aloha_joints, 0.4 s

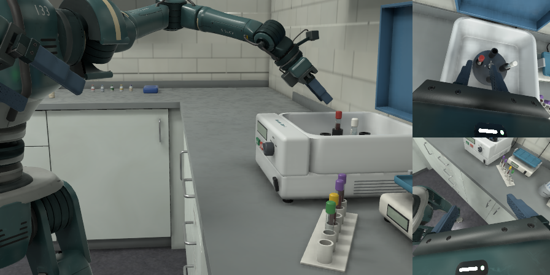R joints 45 42 -22 131 -80 84 -34, 346 -75 287, 5 81 -59, 96 13 26, 110. L joints 51 110 -63 103 -115 46 54, 382 669 206, 51 46 -72, 67 -74 0, 40. Torso joints 478. Camera 868 -372 361, -63 74 -23, 77 64 0
[0.885, 1.926, -1.094, 1.796, -2.000, 0.799, 0.948, 0.36, 0.781, 0.725, -0.376, 2.278, -1.405, 1.458, -0.585, 1.00, 0.478]

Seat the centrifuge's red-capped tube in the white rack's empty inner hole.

[0.882, 1.913, -1.093, 1.782, -2.004, 0.796, 0.946, 0.36, 0.781, 0.724, -0.377, 2.278, -1.404, 1.458, -0.585, 1.00, 0.478]
